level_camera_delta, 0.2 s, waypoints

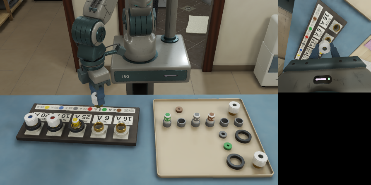R -135 555 650, 0 100 0, 54 0 -84, 36. Base. Camera 710, -1 64 77, 100 1 0

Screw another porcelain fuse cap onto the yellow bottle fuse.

R425515480500490500490 B500500500
